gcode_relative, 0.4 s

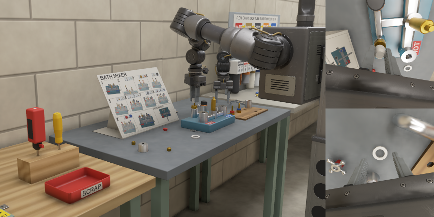R 666 -355 866, 0 -1 -100, -78 -63 0, 56. L 543 52 950, 0 0 -100, -98 20 -1, 23. Base. Camera -585 1430 1304, 68 -70 -22, -72 -70 1

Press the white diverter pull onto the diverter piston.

T2 G91 G1 X0.0 Y-0.2 Z-4.1 A0.0 B0.0 C0.0 S12.8
